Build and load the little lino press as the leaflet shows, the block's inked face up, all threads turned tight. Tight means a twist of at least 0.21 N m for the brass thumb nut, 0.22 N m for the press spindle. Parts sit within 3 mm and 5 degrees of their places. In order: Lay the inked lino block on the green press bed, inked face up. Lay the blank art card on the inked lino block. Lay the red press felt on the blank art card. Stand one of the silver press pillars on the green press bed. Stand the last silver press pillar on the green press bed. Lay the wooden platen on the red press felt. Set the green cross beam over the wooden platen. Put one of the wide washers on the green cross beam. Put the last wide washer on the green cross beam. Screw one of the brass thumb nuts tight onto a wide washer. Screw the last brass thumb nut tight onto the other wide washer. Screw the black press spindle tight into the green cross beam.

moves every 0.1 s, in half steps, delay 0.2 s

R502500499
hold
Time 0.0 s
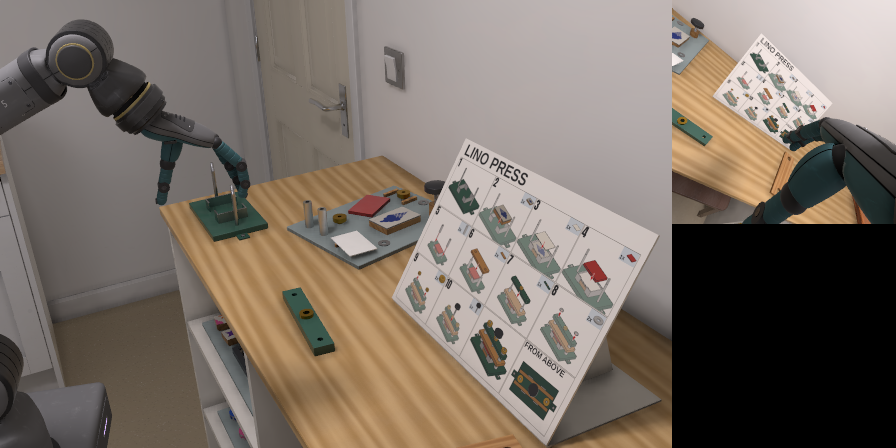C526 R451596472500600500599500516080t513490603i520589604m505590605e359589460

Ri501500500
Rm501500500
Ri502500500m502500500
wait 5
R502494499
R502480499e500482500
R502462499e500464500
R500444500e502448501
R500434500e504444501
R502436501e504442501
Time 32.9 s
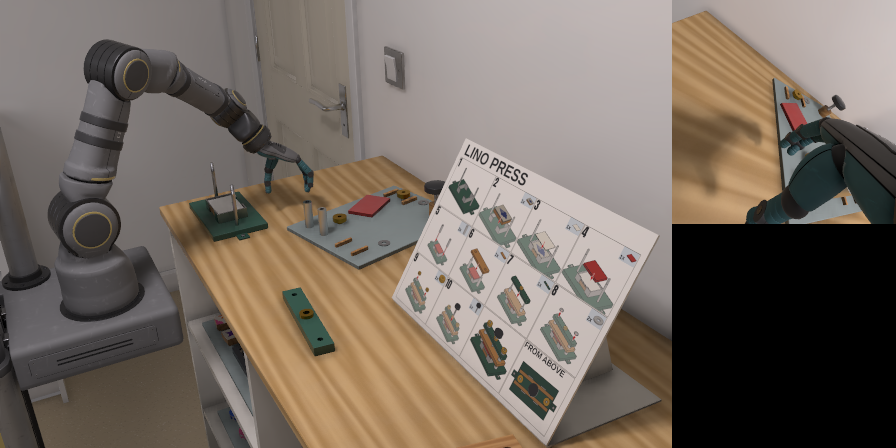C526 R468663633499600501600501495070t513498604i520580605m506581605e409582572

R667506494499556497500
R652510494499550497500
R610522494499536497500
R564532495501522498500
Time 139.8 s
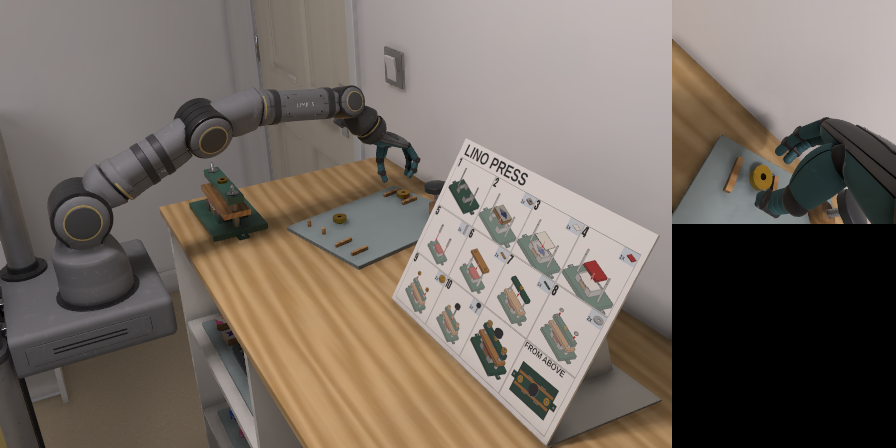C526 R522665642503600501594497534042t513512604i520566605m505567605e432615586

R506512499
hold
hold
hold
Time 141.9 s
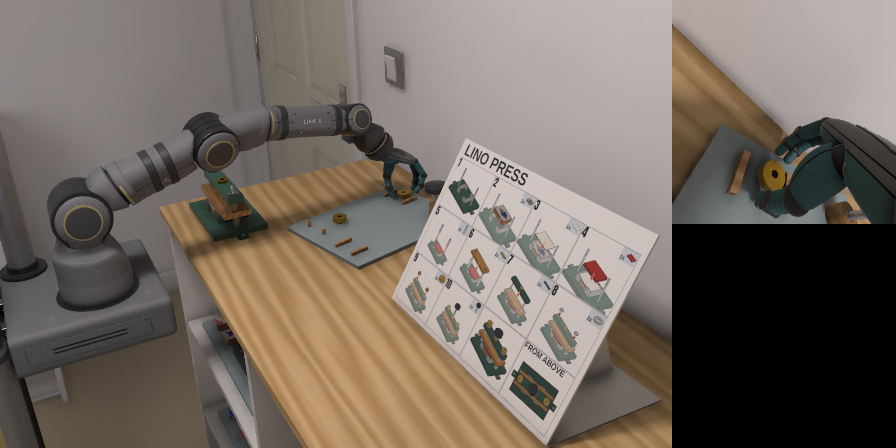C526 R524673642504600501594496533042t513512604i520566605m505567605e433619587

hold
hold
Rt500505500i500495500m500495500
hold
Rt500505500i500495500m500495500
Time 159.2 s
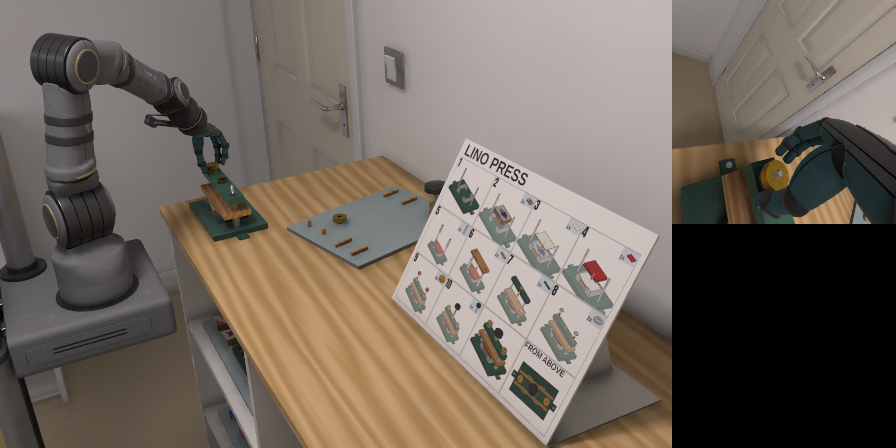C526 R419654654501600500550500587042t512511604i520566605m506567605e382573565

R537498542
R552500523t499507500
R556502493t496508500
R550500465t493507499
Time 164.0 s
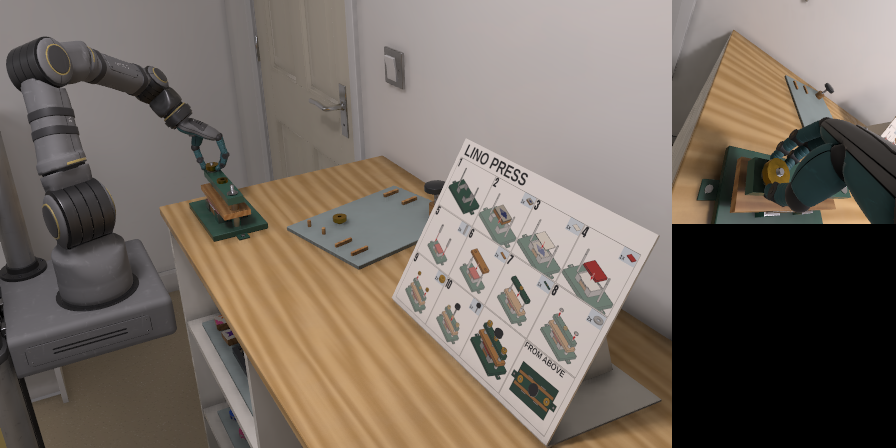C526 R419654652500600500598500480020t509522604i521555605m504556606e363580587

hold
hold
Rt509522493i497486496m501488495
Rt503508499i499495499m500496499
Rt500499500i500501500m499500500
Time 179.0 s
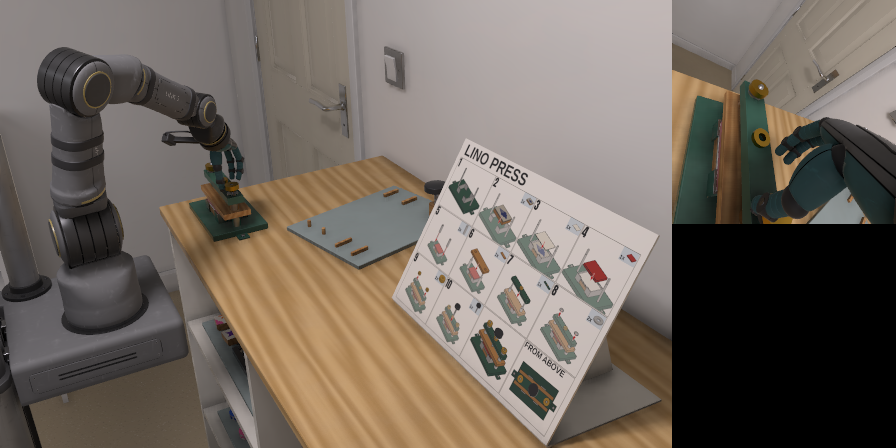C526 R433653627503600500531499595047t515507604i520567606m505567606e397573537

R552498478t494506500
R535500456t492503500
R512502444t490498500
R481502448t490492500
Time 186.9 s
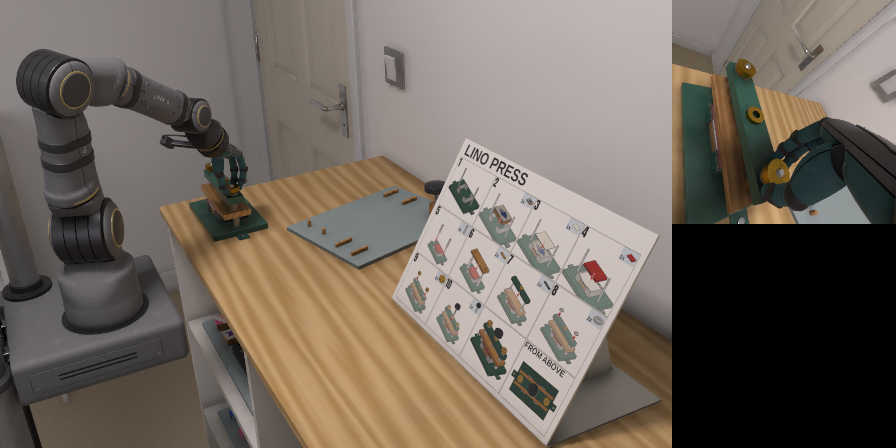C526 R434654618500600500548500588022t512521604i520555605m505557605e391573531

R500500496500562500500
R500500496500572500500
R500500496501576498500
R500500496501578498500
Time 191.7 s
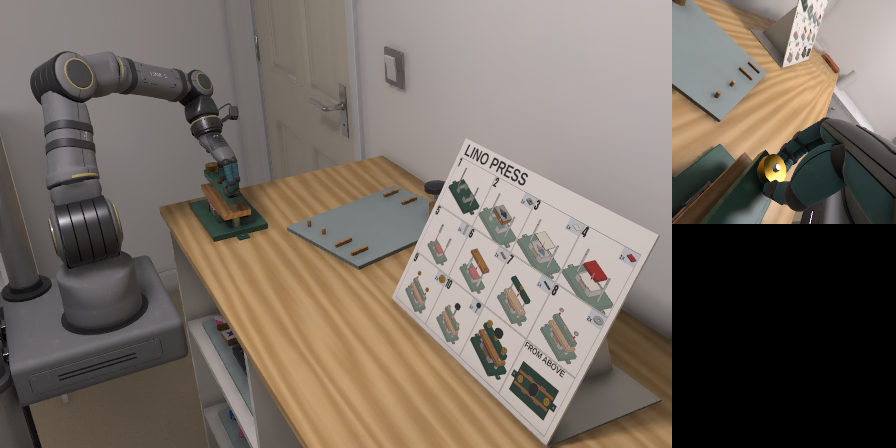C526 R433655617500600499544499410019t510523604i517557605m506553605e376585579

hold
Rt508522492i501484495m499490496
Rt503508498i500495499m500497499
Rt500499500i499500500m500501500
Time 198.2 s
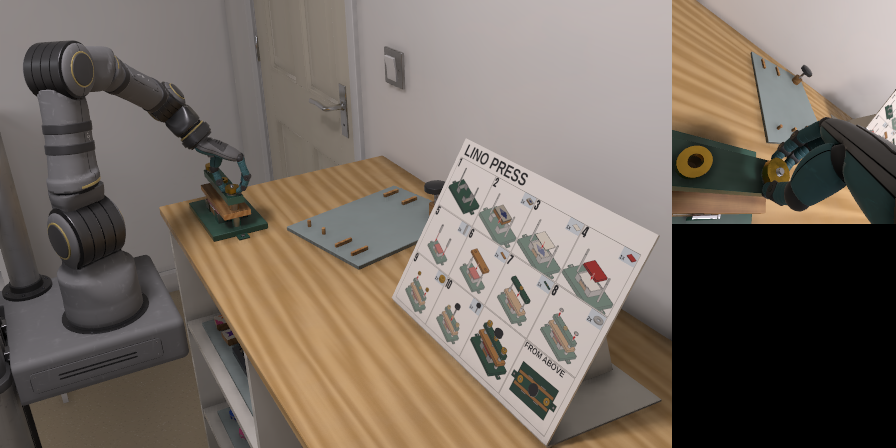C526 R434654618501600500598499481021t510522604i520556606m505556605e382574555

R498500496499538502500t508527490i497484494
hold
Rt511526491
hold
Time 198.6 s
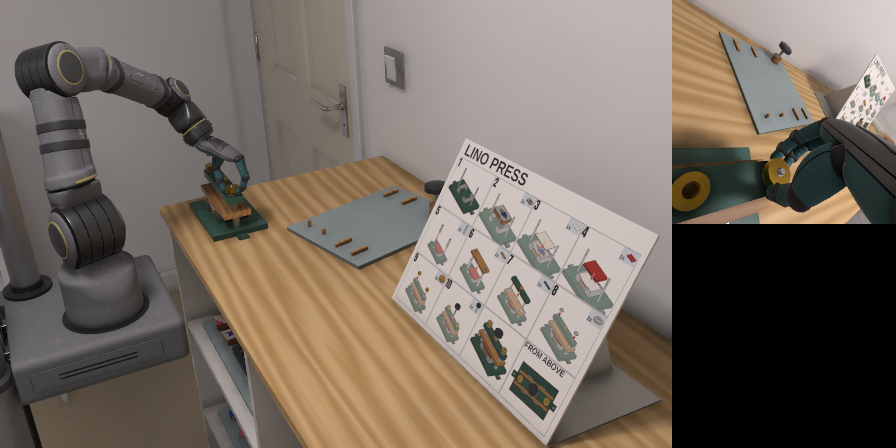C526 R434654618500600499591500457020t506523604i522554605m506557606e377576562

Rt512526490
hold
R497498493500504500500t513526490
R496498495500520500500e498506515
R496498495500534500500t514526490
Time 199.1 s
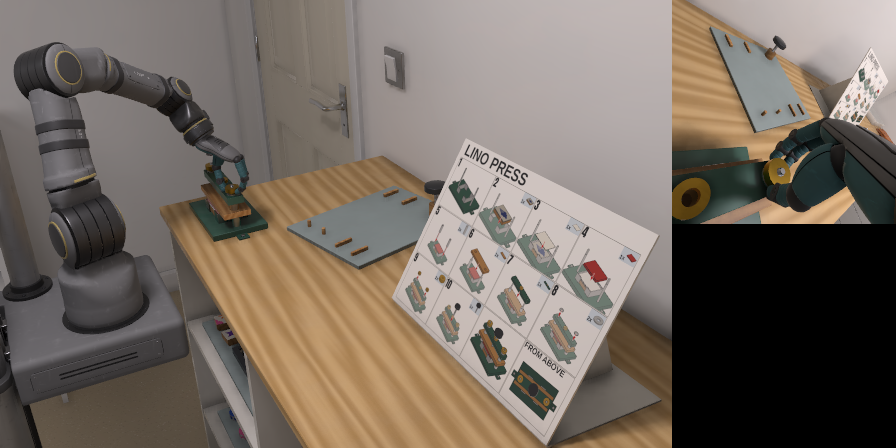C526 R434655618500600499590500456020t506523604i522554605m506557606e376577563

R498500496502534501500
R497498501502522501500t514527490i495483494
hold
R499498502
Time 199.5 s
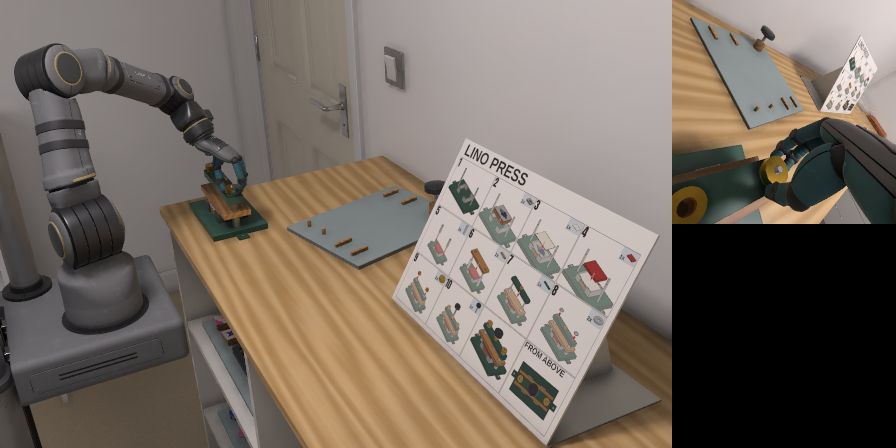C526 R434655617500600500583499444019t508523604i522556606m505555605e375578566

hold
Rt515527489i496480493m500488495
Rt511521493i497485495m500491496
Rt504507499i499495499m500497499
Rt500499500i501500500m499500500
Rt500499500i500501500m499501500
Rt501498500i499502500m500501500
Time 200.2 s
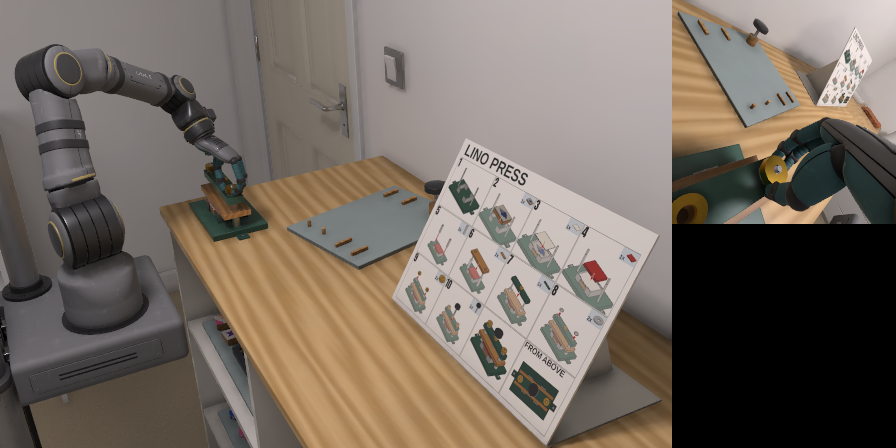C526 R434654617500600500582500442021t508523604i521557606m505556605e375579567

R500500500t501498500i499502500m500501500
Rt502494500i499504499m500504499
Rt503490500i499509499m500511499
Rt503492500m501511499
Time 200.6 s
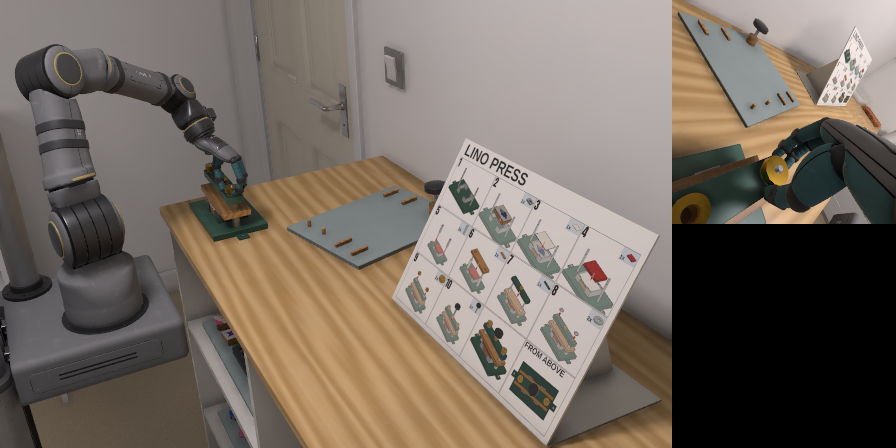C526 R434654617500600500581500442027t508520604i521561606m505559606e375579567

Rt503496500i500504500m501505500
Ri500499500
Rm500498501
hold
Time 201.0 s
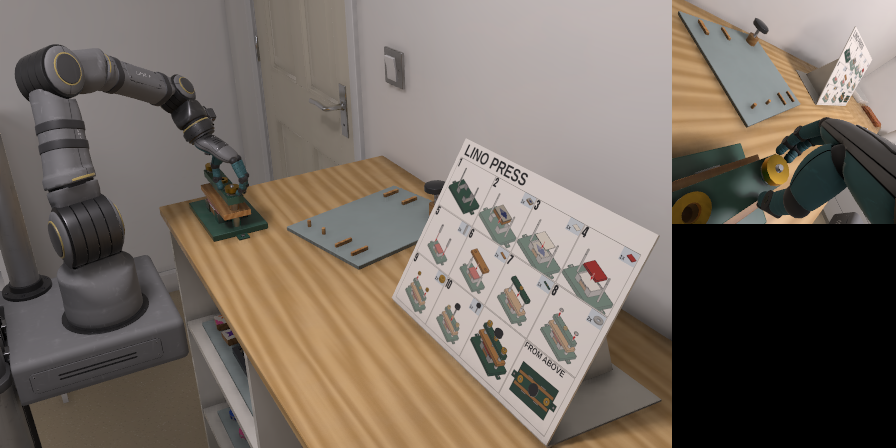C526 R434654617500600500581500442042t512512604i520567605m506567605e375579567

hold
R503478499t500494500i500506500m500505500
R504454498t500489500i500511500m500511500
R510424499
R521404497500496500500
R550404499499488497500e529486473
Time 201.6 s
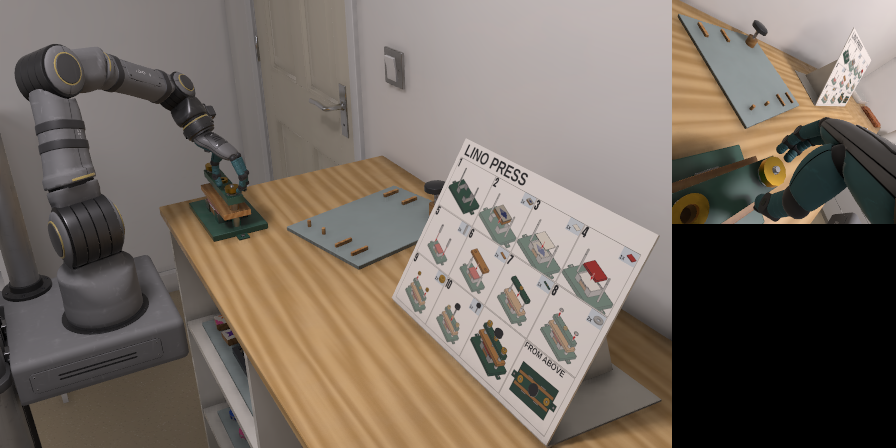C526 R434650617500600500581500442056t512505604i520574606m506574606e376578565

R584418498500478496500
R621450498501470494500
R648482498501462494500
R664506499501458491500
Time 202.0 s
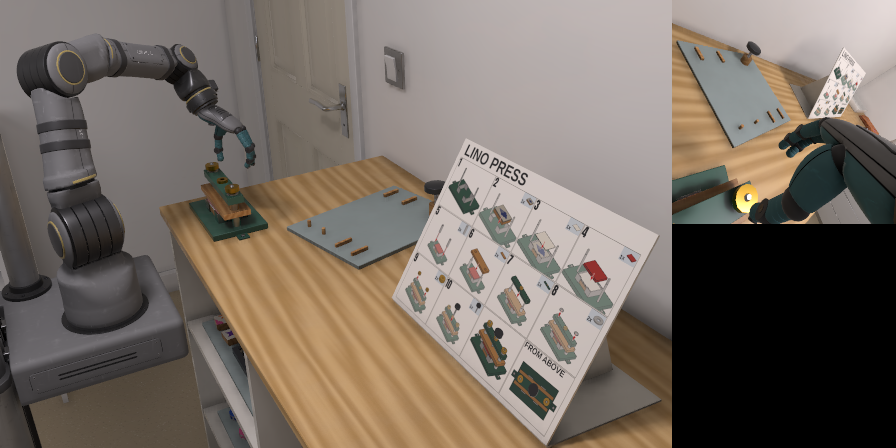C526 R442636618501600500585499448063t512501604i520577605m506577606e380576562

R672520497501456491500e540520549
R674526498502454489500e555524551
R675528496502454489500e571528549
R676528497500454488500e580536553
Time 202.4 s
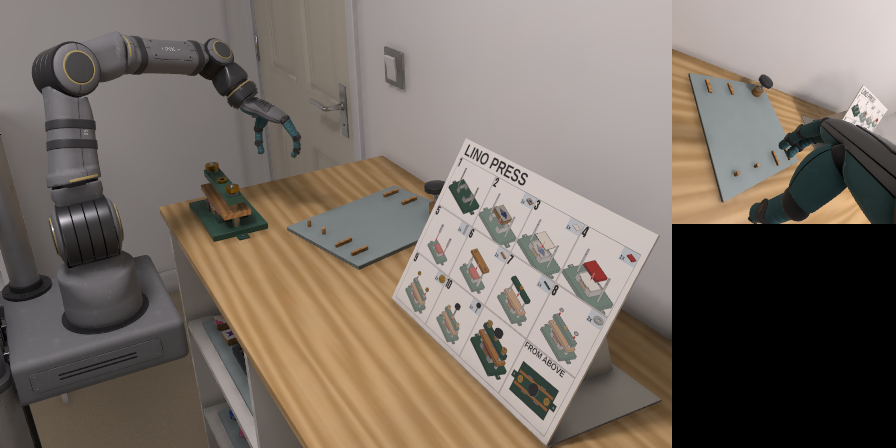C526 R467637618504600501595496468063t512501604i520577605m506577605e385579569

R676528497500454488500e591546555
R676530497500454488500e602556552
R677530496500456488500e615568542
R677530496500456488500e628580529
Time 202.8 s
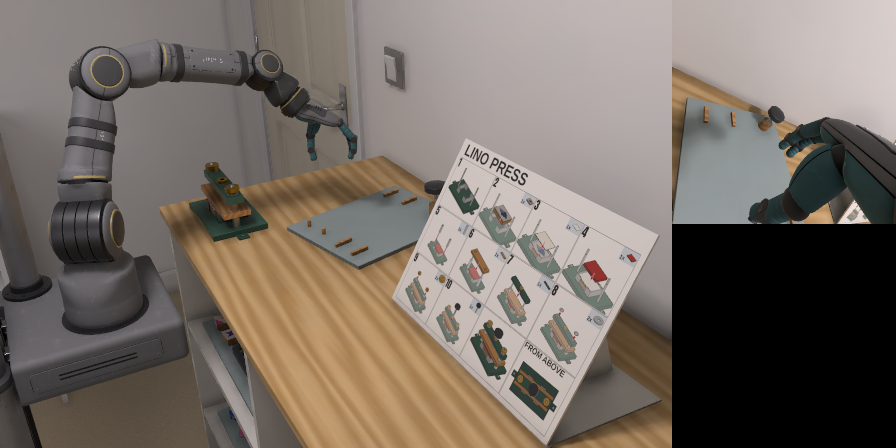C526 R494641618509600502599492493063t512501604i520577605m506577605e399585578

R677530496499456487500e641594513
R669532498499456487500e648610494
R653536497499460490500e645626476
R611544496500470493500e611608473
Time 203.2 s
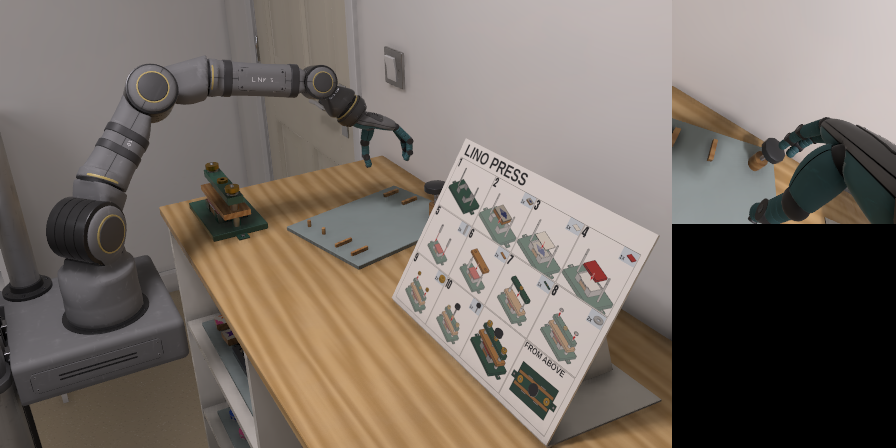C526 R525646617514599503597486519063t512501604i520577605m506577605e420599581

R565548498502480497500e567578483
R529540502
R512524500
R504512500501498498500
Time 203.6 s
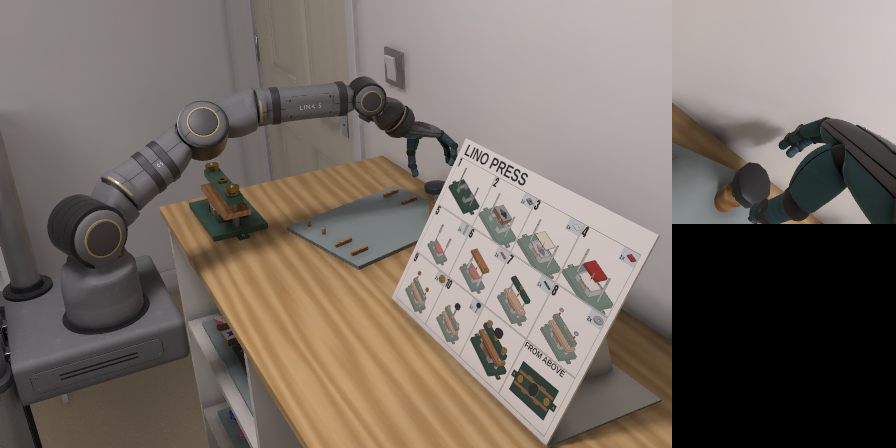C526 R539651617516599505593483531063t512501604i520577605m506577605e434613578

hold
hold
hold
hold
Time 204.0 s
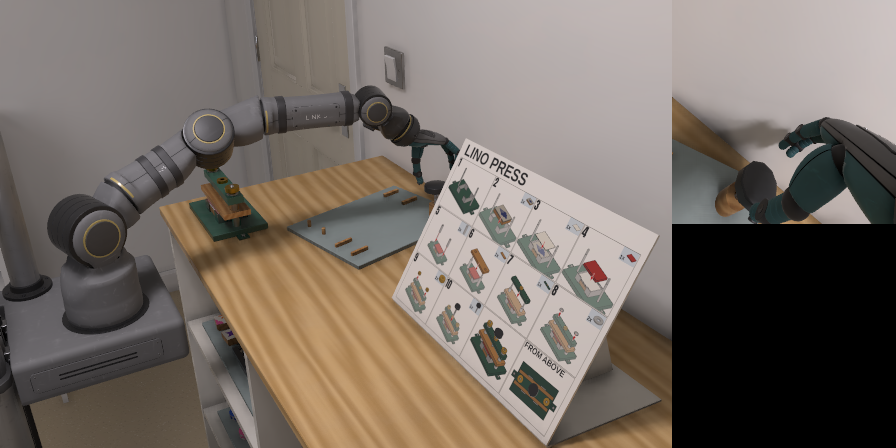C526 R540654617517598505593483533063t512501604i520577605m506577605e434614578

hold
hold
R498498499
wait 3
R498512499501500503500
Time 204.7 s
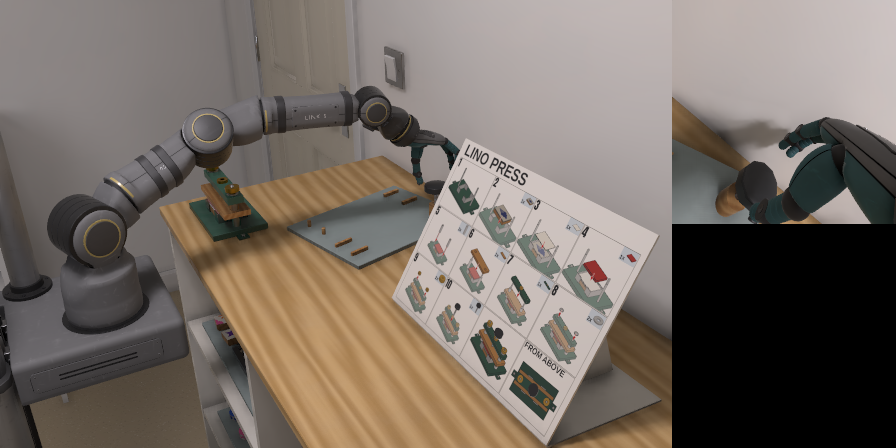C526 R539654617517598505593482533063t512501604i520577605m506577605e434614578

R498524499500500504500e503518507
R499532497499500506500e505524508
R498530499e504520509
R498526499e502514508
R498520499501500503500e501512506
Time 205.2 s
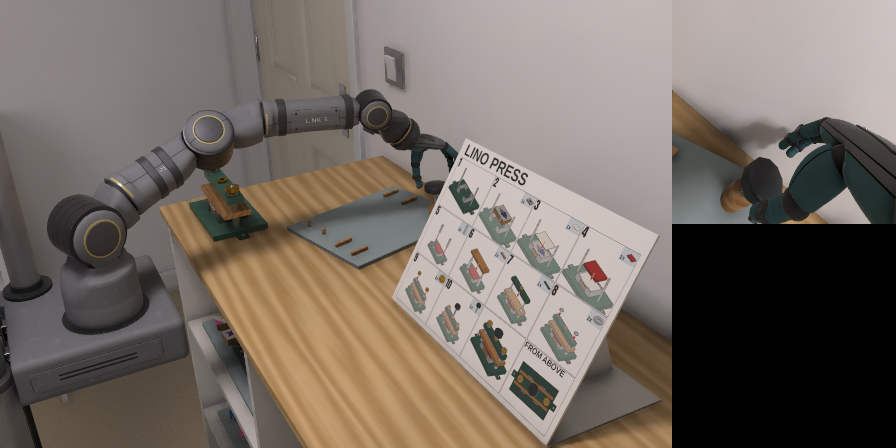C526 R539657617515599505593485533063t512501604i520577605m506577605e434617579

R499514497
hold
hold
hold
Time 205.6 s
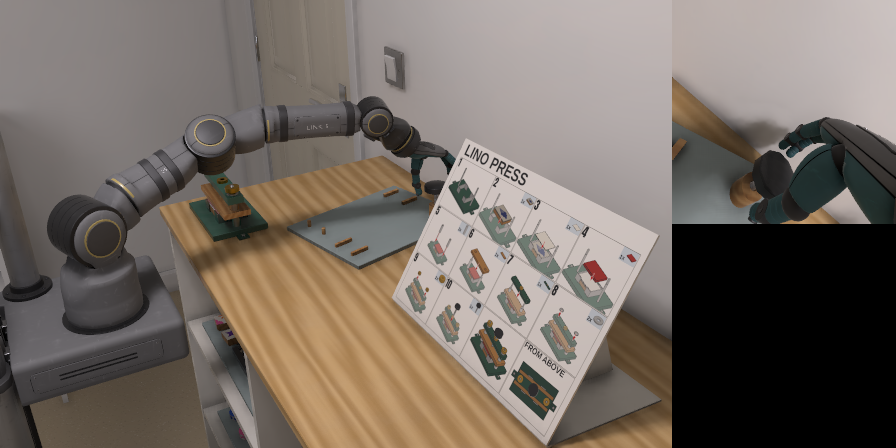C526 R539660617513599505593486533063t512501604i520577605m506577605e434618580

hold
Rt500507500i500496500m500495500
hold
Rt500506500i500496500m500495500
Rt500506500i500495500m500495500
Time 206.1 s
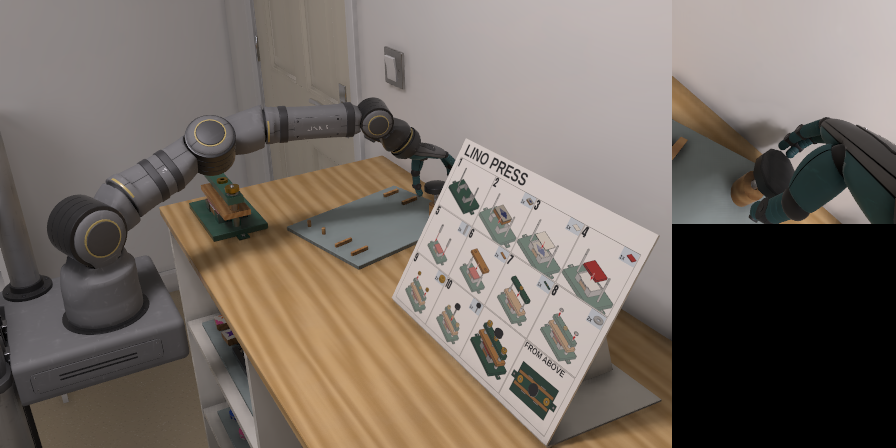C526 R539661617513599505593486533056t512506604i520575605m506574606e434618580

Rm500495500
Rt500505500i500495500m500495500
Rt500499500i500495500m500499500
Ri500495500
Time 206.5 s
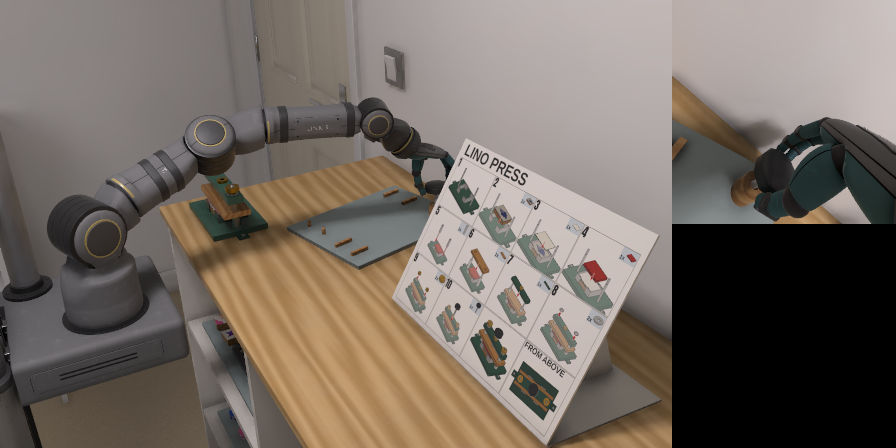C526 R539661617513599505593486533046t512510604i520570605m506569606e434618580

Rt500504500i500499500m500498499
Rt501510500i500499500m500496499
Rt501514499i499497500m500494499
Rt501512499
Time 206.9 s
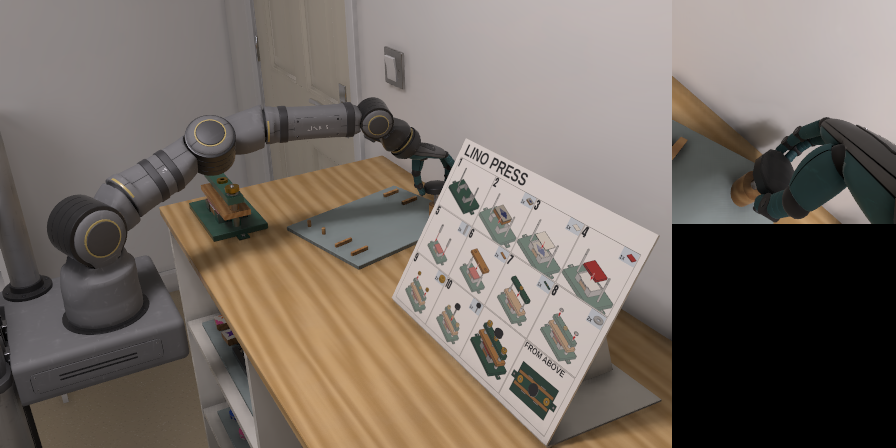C526 R539661617513599505593486533045t512510604i520568606m506568605e434618580

R500492500i499494500m500493499
R501478498i500494499
R501462498
R501448498
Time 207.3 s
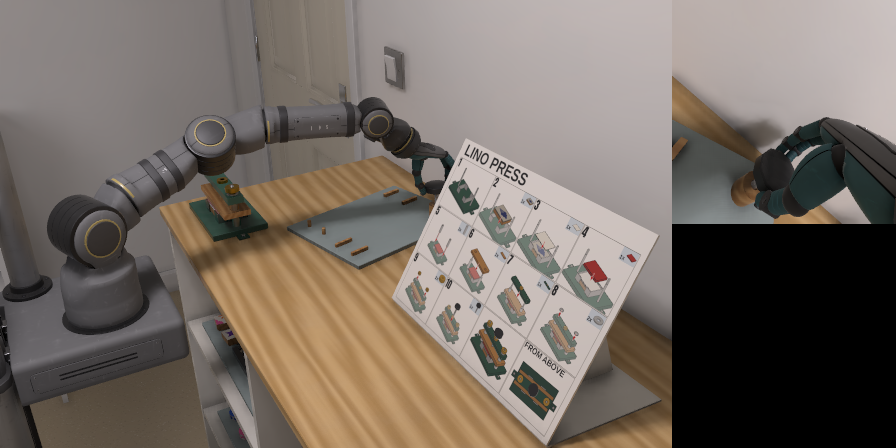C526 R539660617513599505593486533044t513511605i520568606m506568605e434618580

R499442497
R500442500
R500454500
R501472498
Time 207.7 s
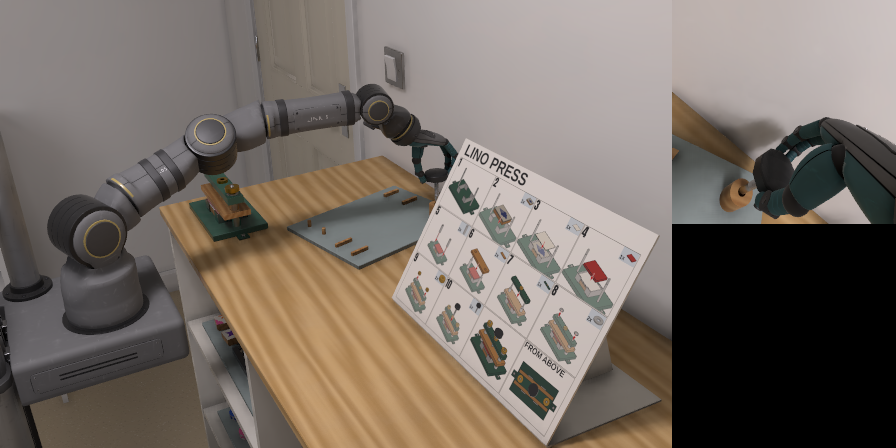C526 R539652617513599505593486533044t513511605i520568605m506568605e436617578

R499486497
hold
hold
hold
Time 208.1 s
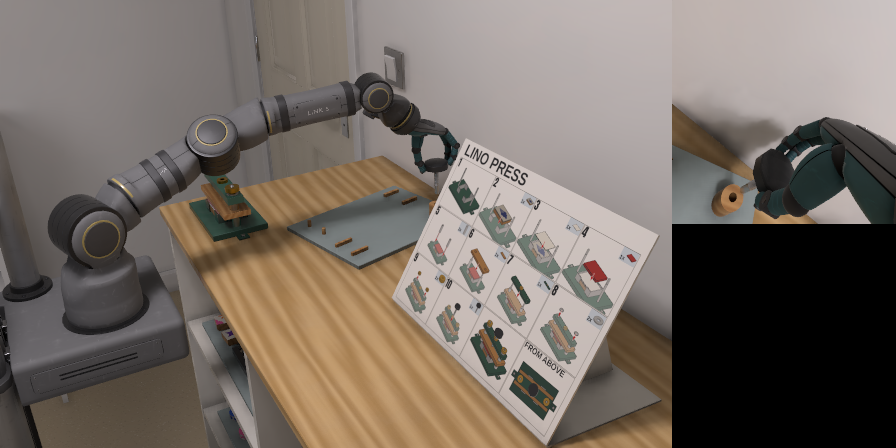C526 R539648617513599505594486533044t513511605i520568605m506568605e436617576

R500498500
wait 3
B498504500
B492515500
B485529501
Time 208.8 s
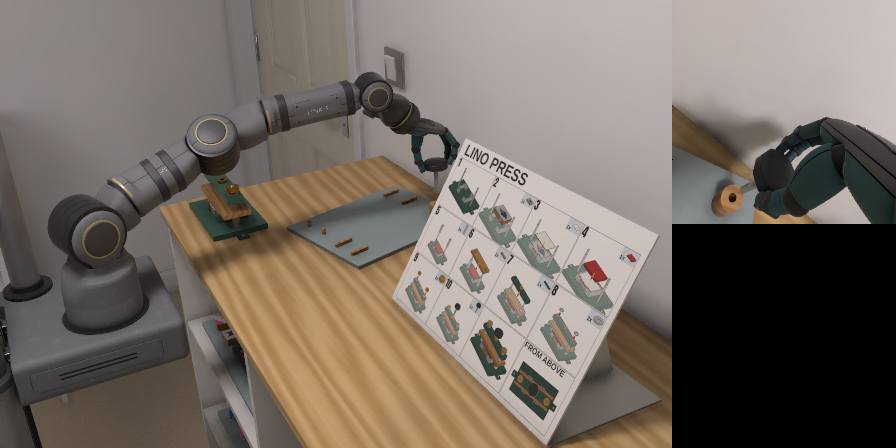C526 R539648617513599505593486533044t513511605i520568605m506568605e436617577

R492496505498500499500 B480539501
B480540501
B483532501
B490518501
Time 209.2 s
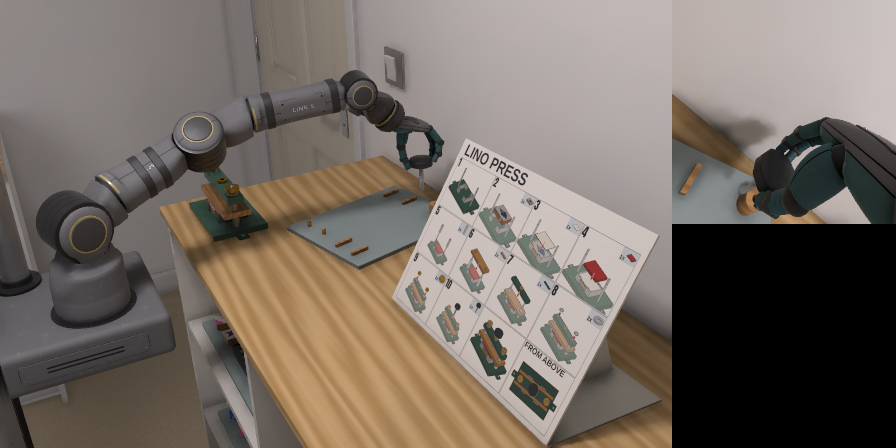C526 R527648627513599505593486533044t513511605i520567605m506568605e423617587

R505500492
hold
hold
hold
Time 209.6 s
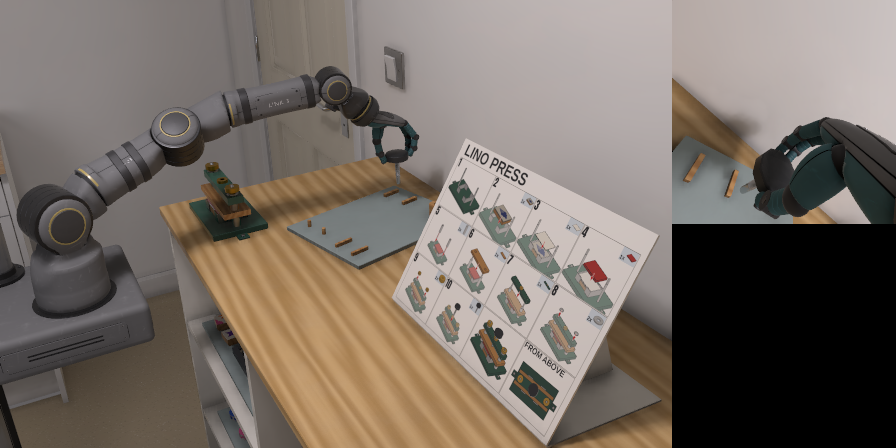C526 R521648631513599504593486533044t513511605i520567605m506568605e419617590

hold
hold
R498498499
R482494498500496500500
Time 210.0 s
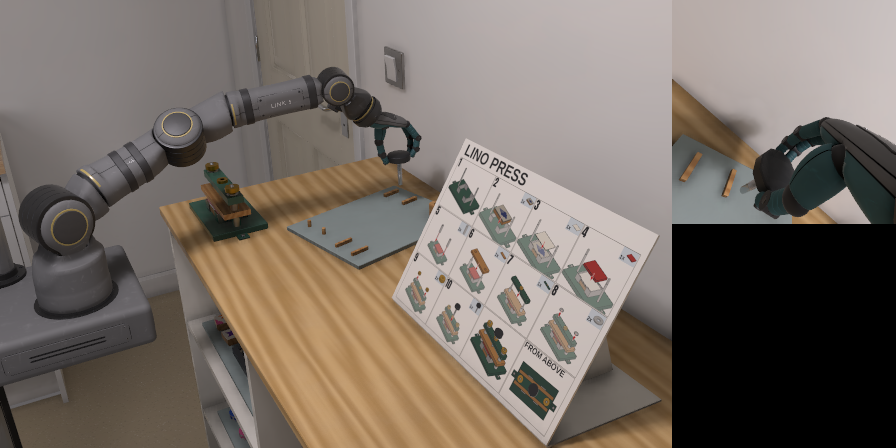C526 R521648631513599504593486533044t513511605i520567605m506568605e419617590

R460490500500488500500
R423484501500480500500e411418543
R388480500499472502500
R361478499499464502500
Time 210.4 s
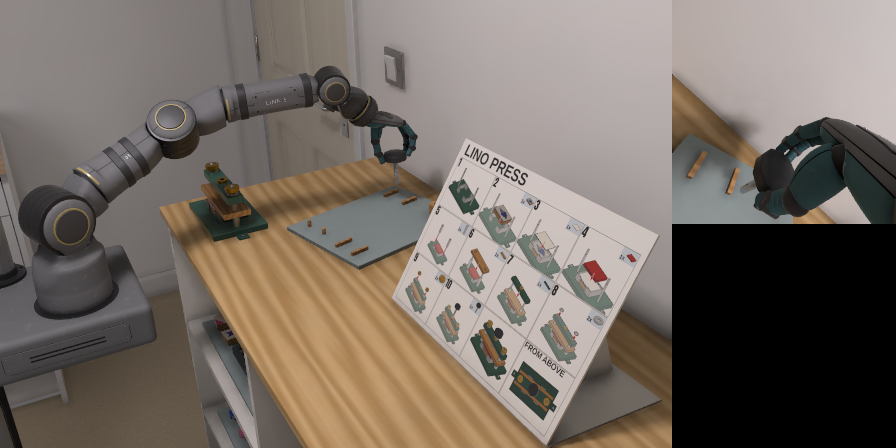C526 R516647632513599505592486538044t513511605i520567605m506568605e412610594

R343478498498460503500
R335478499498458503500
R332478500498456503500
R332476500500456504500
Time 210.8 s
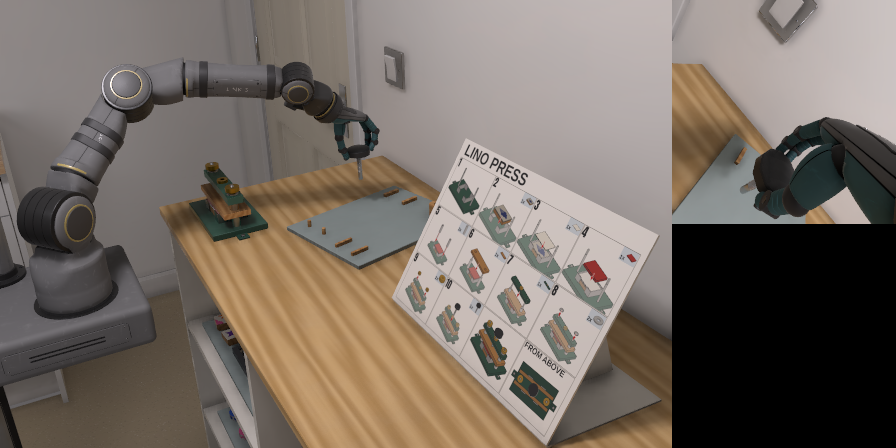C526 R493643632512599507582486555044t513511605i520567605m506568605e392592594

R332476500500456504500
R333474498501456503500
R333476498501454503500e460440328
R335480499500454504500e502462295
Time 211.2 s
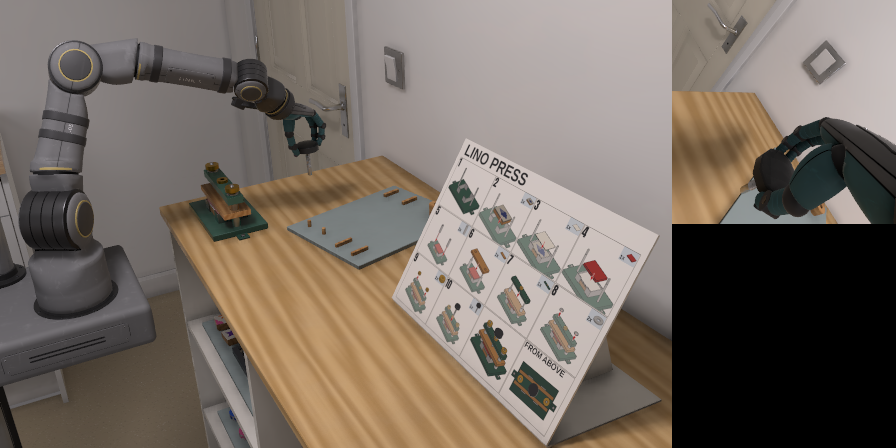C526 R467639633510599510567486573044t513511605i520567605m506568605e376578579

R338482502500454504500e524488297
R347478502502458501500e522506331
R361476502504462498500e507514374
R398490500502472497500
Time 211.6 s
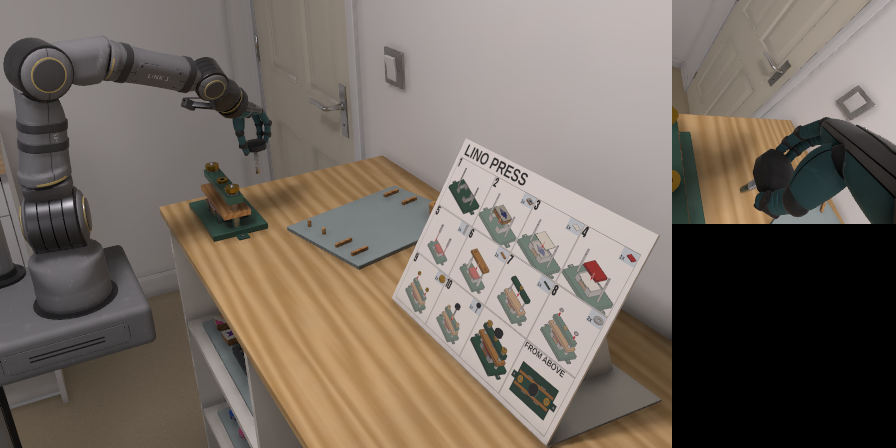C526 R440637634505599512547488587044t513511605i520567605m506568605e377573549

R439510499
R472518499500492500500
R491516499
hold
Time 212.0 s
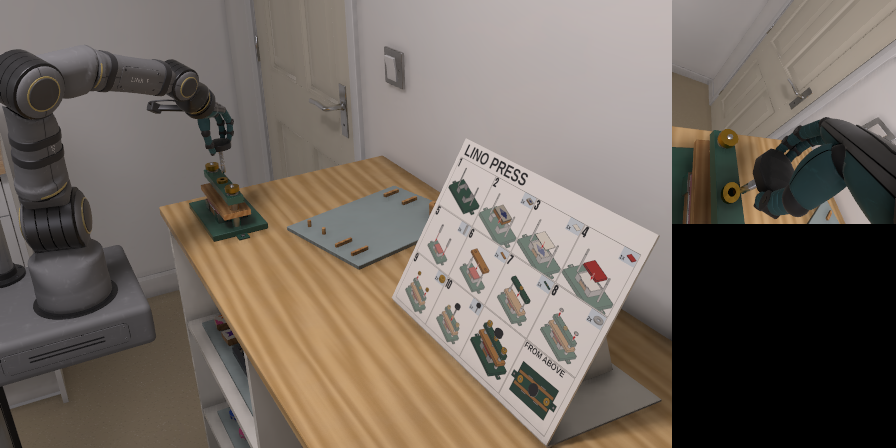C526 R427637634505599513536486592044t513511605i520567605m506568605e377575539

Rt500512498i499496500m500495499
hold
hold
hold
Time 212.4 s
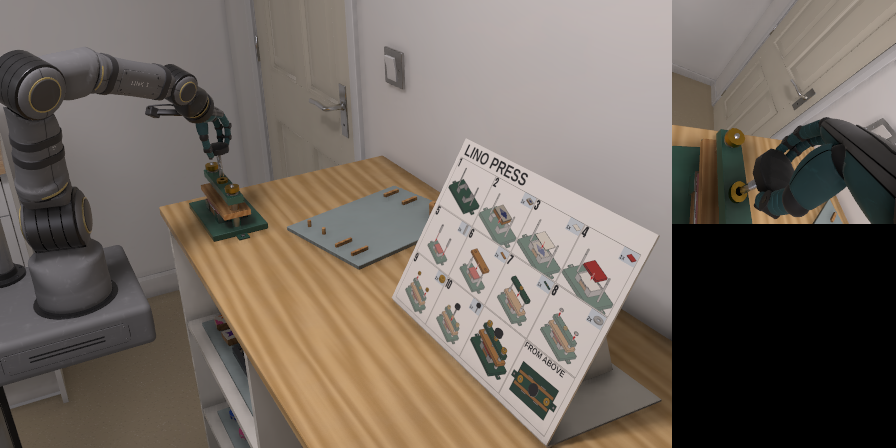C526 R427638634505599513536486592044t513511604i520568605m506568605e377575539

hold
R503500499
hold
hold
R503500499
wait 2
R500500500
R497500501
R497502501
R498504499
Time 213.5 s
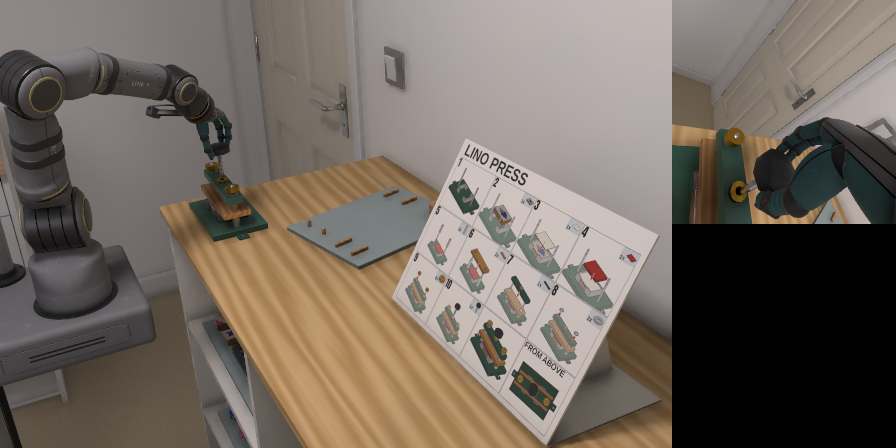C526 R427638634505599513536486592044t512511604i520568605m506568605e377575539

R501506498
R501506498
R503506499
R502506501
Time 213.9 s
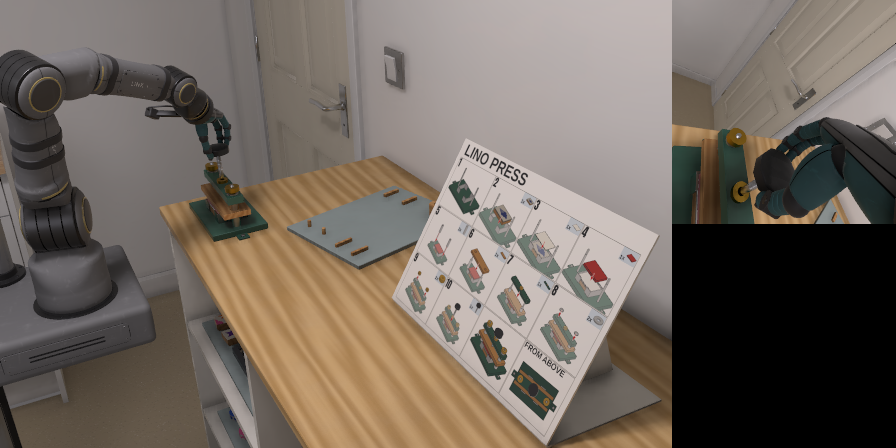C526 R426639634505599513536486592044t512511604i520568605m506568605e377575539

R503508499
R501508498
hold
hold
